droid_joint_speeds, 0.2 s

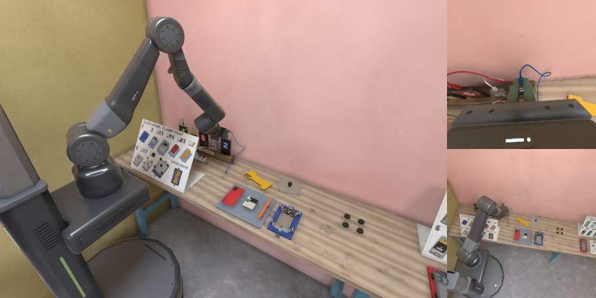R joints 25 50 90 111 21 -129, 644 -170 160, 77 0 -64, 0 -100 0, 8. Torso joints 439. Base. Camera -229 -712 711, 72 45 -52, 54 -84 2

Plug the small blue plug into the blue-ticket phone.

[0.00, 0.07, -0.01, 0.07, 0.01, -0.08, 1.00, 0.000, 0.000, 0.000, 0.00]
